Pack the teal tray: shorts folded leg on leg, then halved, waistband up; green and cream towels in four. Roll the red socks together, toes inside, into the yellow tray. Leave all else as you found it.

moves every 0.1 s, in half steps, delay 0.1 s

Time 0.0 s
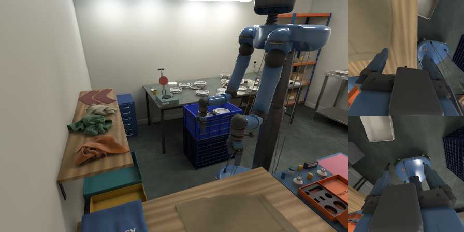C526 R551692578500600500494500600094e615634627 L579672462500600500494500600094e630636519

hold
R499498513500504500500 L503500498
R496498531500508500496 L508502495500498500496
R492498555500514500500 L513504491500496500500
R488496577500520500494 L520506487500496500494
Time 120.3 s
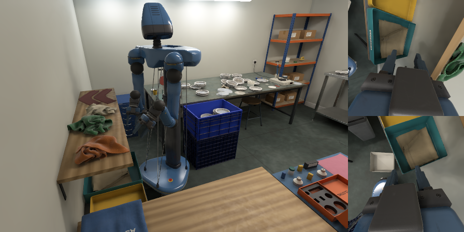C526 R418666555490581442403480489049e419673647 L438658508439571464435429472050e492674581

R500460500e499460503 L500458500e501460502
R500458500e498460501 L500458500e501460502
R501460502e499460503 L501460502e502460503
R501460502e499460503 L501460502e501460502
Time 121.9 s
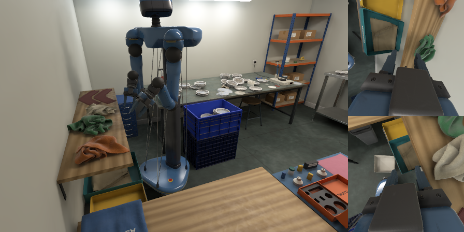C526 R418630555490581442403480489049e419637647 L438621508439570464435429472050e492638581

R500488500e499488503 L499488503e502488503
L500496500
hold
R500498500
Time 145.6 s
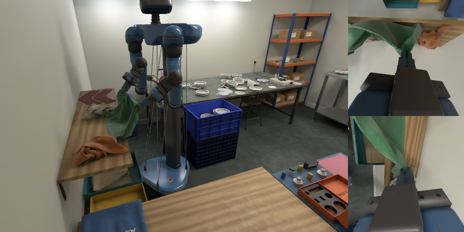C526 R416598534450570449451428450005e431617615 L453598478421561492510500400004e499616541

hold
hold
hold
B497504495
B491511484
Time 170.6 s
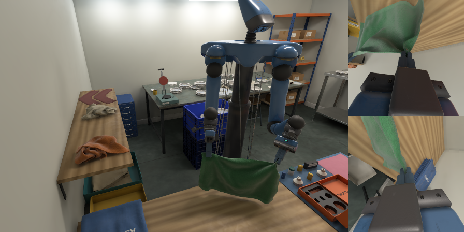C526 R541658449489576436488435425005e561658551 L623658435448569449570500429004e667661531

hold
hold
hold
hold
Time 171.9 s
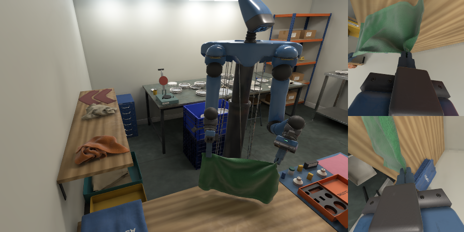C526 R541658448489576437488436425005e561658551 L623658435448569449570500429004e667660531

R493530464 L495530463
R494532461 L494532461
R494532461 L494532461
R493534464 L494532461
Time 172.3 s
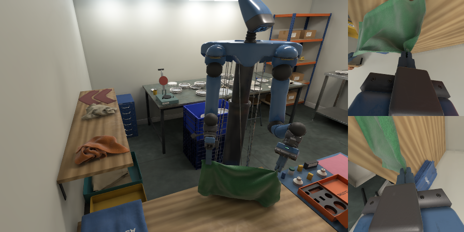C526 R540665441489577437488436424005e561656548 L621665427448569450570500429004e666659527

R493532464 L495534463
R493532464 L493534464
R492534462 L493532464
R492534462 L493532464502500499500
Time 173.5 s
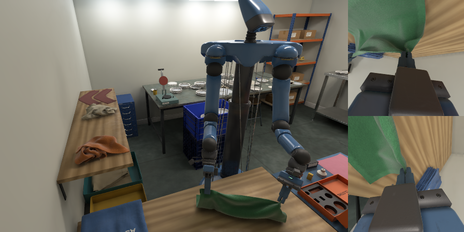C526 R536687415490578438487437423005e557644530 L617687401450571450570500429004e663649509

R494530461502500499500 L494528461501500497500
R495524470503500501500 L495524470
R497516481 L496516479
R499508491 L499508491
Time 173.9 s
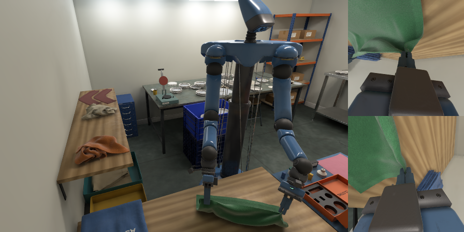C526 R534694406490579439487438422005e556635520 L616694393450572451570500429004e661641499

L501500497500500500500
R499498503 L501498502
hold
R499500503502500499500
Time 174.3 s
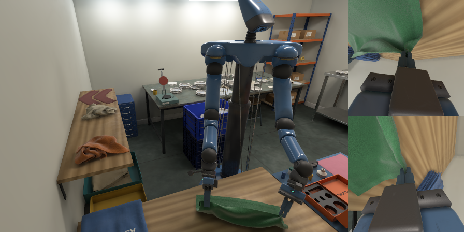C526 R534695405490579439487438422005e555632518 L616695391450572451570500429004e660640497

R500500500
hold
hold
hold
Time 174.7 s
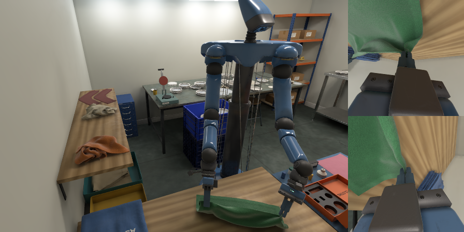C526 R534695405490579439487439422005e555632517 L616695392450572451570500429004e660640498

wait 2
R500500507500500500500 L501496509
R501498516498500501500 L502494518
R499498524496500500500 L503494531498500501500
R499498532 L504492540497500502500
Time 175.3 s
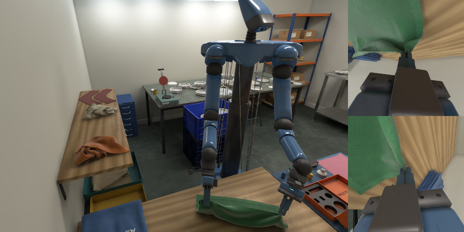C526 R534695407490578439487438423005e556635520 L616694394450572451570500429004e661642500

R499496536496500500500 L504494543498500504500
R501498535496500500500 L504496540
R501502535496500500500 L505502542498500501500
R501506535496500500500 L504506540
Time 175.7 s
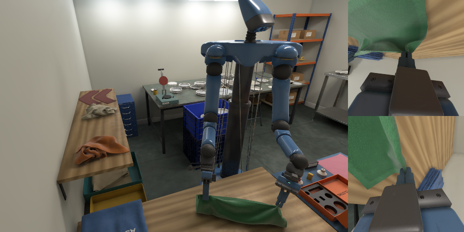C526 R534695415490576436487435425005e557644530 L617693403449570450570500429004e663650510

R503514534 L503512538
R502520532497500502500 L502516537
R503524531497500502500 L503522534
R503526531496500500500 L503522531
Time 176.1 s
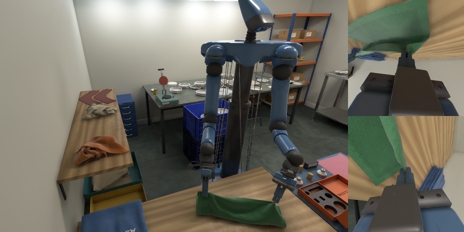C526 R535698422489574434488433427005e558651538 L617696412449570449570500429004e664655519

R504528528496500500500 L503524531
R504528528496500500500 L503526531
R504530528496500500500 L504526528
R503530527496500500500 L503528527
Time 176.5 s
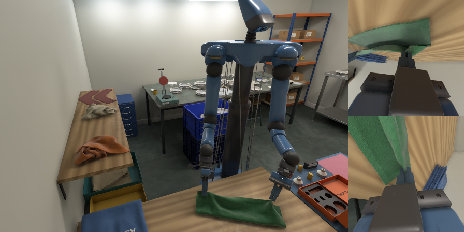C526 R535705429489572432487431429005e560655546 L618702419449570450570500429004e665658525

R505530526497500502500 L505532526
R503530524497500502500 L505530523
R504526517 L505526518
R503520512497500499500 L503518512
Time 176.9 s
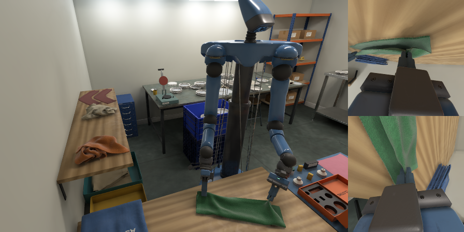C526 R536712434488570430488429431005e561658552 L619709424449570450570500429004e666660531

R502508506 L502510506
R499502503
hold
hold
hold
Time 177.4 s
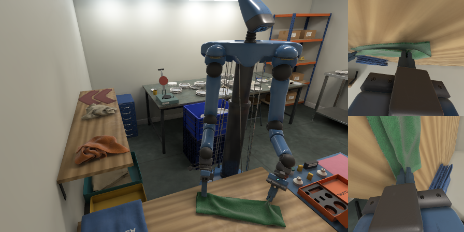C526 R536713435488570429488428431005e561659554 L619711425449570450570500429004e667661532

hold
L500498500
hold
L500498500
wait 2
R501498502498498501500 L501500502
R500498504 L502502503
R499498506 L503502508
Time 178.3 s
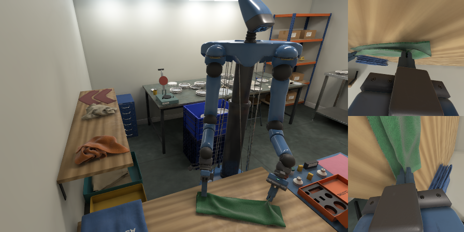C526 R536713436489570429489428431005e561659554 L619711425449570450570500429004e667661532

R499498506500500500523 L503500508500500500540
R499496506 L502498503500500500540
R499494503 L501498502500500500540
L500500500500500500540
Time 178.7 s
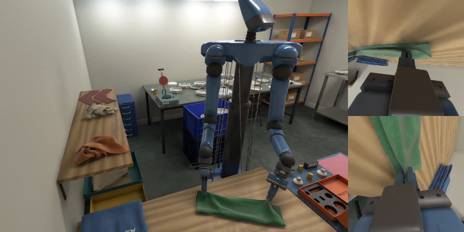C526 R536713437489570429488428431020e561659555 L620711426449570450570500429004e667661533

L500500500500500500540
L500500500500500500540
L500500500500500500532
hold
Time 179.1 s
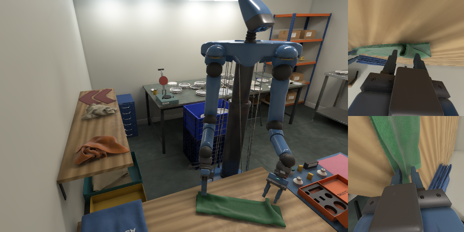C526 R536713437489570429489428431028e561659555 L620711426449570450570500429053e667661533

L501498502
R500494504 L505492504
R502488511 L509484506
R503482519 L511476510
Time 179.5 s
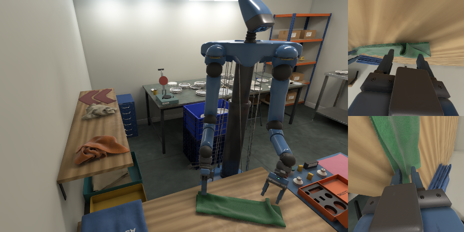C526 R536712437489569429489428431028e561660556 L620710427449570450570500429064e667661534

R503476524 L516470514
R505474526 L518466513
R503476524 L518468513
R502480518 L514474510
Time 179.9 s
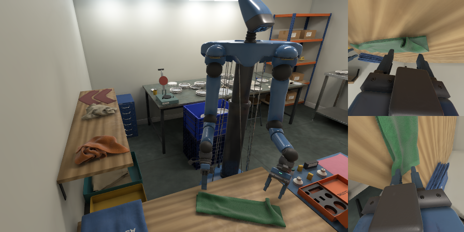C526 R537707442489569429489428431028e563661561 L624703429449570450570500429064e669662537

R503486512 L509482506
R502492506 L504490502
hold
hold
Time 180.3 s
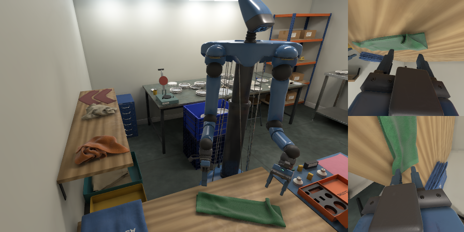C526 R537704445489570429489428431028e563662564 L625700431449570450570500429064e669663539

R504500507502502499503 L497500499499506498500
R511498514503504498500 L494498499497514495500
R518498524504506495500 L493496497495522492500
R521496529506508494504 L492496498495528489500
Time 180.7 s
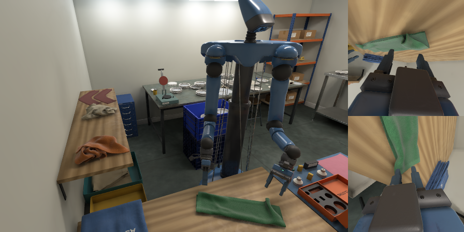C526 R539704447488571430486429430031e564663565 L625700430447570452565497424064e669663538

R522496531507510493500 L489496498495528489500
R523498533507510493500 L491496497494528487500
R525498532507510493500 L489496498496530486500
R525496532507510493500 L489496498496530486500
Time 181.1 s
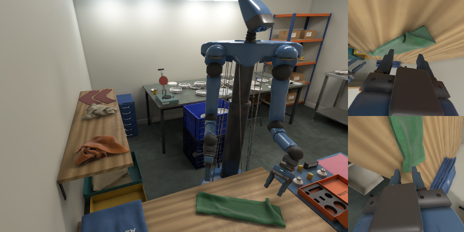C526 R544704454487575435477434428033e566664570 L623699430445574461546488412064e668661532

R522496531507508493500 L492498498495530489500
R523498533507508493503 L492498498495530489503
R523496533507510493500 L491494497494528487500
R523496533506510491504 L491496497494528487500
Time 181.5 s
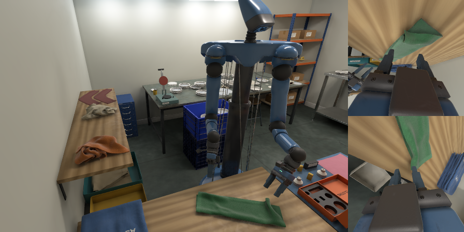C526 R549703461486579441469440427033e567665575 L620698429444578472523482404064e667658525

R522498531506508491500 L491496497494530487500
R522498531506508494505 L492496498496530486500
R525498532506508494500 L492496498497528488500
R525496532507510493500 L491496497495528489500
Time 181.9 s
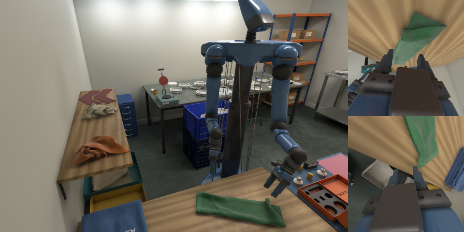C526 R554702469487583445461445426038e568665579 L618698428447583481499477403067e665655518

R523496533507510493500 L492496498494528487500
R523496533507508493500 L493498497494530487500
R523496533507508493503 L492496495494530487500
R523496533507510493500 L491496497494528487500
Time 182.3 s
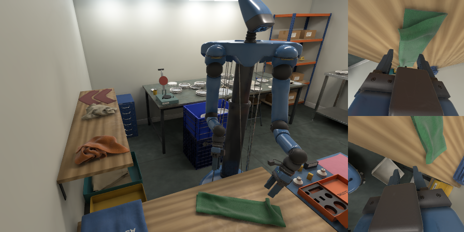C526 R560701476488586451452451427041e569665583 L617697427452587489475474407067e663652513

R523498533507510493500 L493496497494528487500
R524496530506508491500 L493496497495530489500
R525496532506508491500 L493496497497530488500
R525498532507510493500 L492496495496528486500
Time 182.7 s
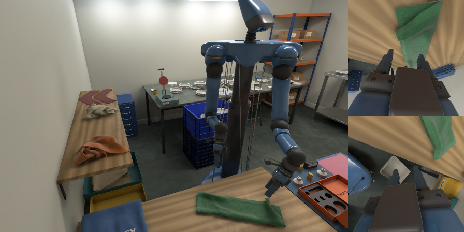C526 R565700483490589456445458428041e569665586 L615696427458591496452474416067e660648507

R525496532507510493503 L494496494494528487500
R523496533507508493500 L495496496494528487500
R523496533507508493500 L492496495494528487500
R523496533507510493504 L492496495494530487500
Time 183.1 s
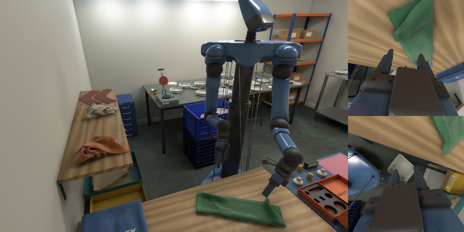C526 R570700490491592462438465430043e569665590 L613696425467595500433477430067e656643502

R525496532507510493500 L494496494494530487500
R525498532507510493500 L494496494495528489503
R525496532506508491500 L494496494495528489500
R523496533506508491500 L494494494494528487500
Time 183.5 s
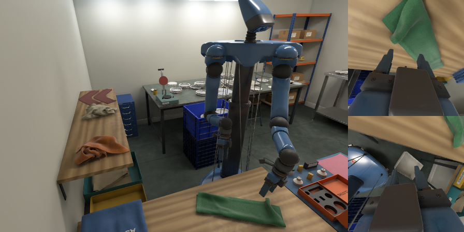C526 R575699497493594467431472434045e568665592 L612695424477597503417481448067e652638498

R523496533507510493503 L492496495494530487500
R525496532507510493500 L494496494494530487500
R525496532507508493500 L496496493494528487500
R525496532507508493500 L493494493494528487500
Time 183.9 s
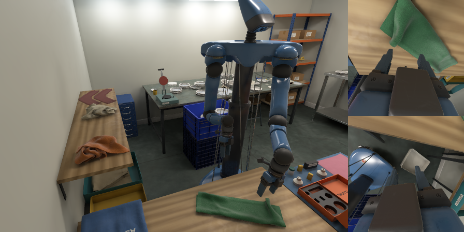C526 R581698505497596472425480438048e567665595 L611694423487599503406489469070e648634496

R526496533507510493500 L493496493494528487500
R523496533507510493500 L494496494495528489500
R519498526506506494503 L495496496496524491500
R514498517504504495500 L497494495497516492500
